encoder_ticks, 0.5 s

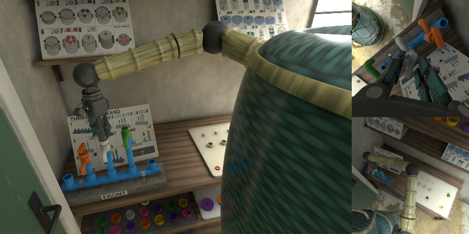R joints 102 -7 79 84 -77 -78 153, 626 346 306, 0 1 -100, 90 43 0, 32. Torso joints 776. Base. Camera -90 328 722, 81 -34 -48, -41 -91 -4
3208,1973,2942,3002,1177,1155,3784,32,776,0,0,2048

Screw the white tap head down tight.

3218,1974,2959,2996,1188,1132,3645,39,776,0,0,2048
